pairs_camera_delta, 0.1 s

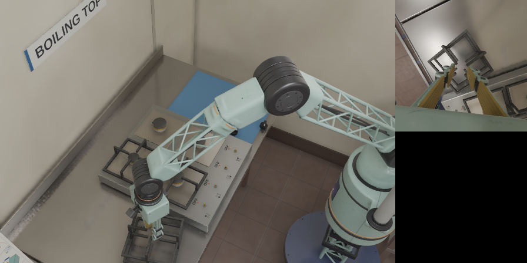R -160 347 1547, -3 63 78, -55 -66 51, 42. Camera 2376, 3 -63 -78

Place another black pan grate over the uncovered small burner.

position x=+1 y=-14 z=-14 rotation rx=+0.0 ry=-0.1 rz=+0.1 grip=-13
